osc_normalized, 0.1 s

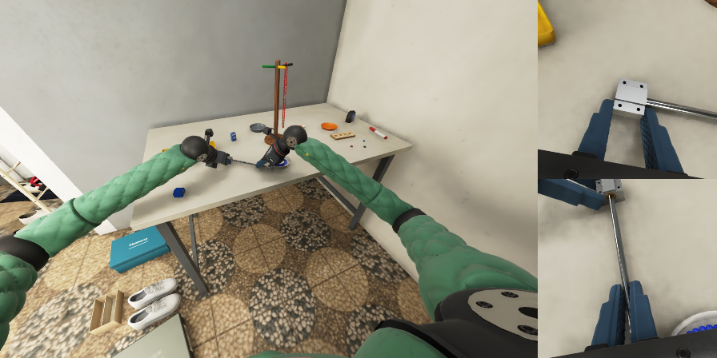R 770 -144 20, 39 57 -72, 83 -56 0, 7. L 837 -3 18, 60 -41 -69, -56 -83 0, 29. Camera 144 -23 473, 74 -20 -64, -25 -97 0

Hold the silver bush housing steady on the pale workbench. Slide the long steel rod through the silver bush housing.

[0.000, 0.000, 0.000, 0.000, 0.000, 0.000, 0.99, 0.000, 0.000, 0.000, 0.000, 0.000, 0.000, 0.99]
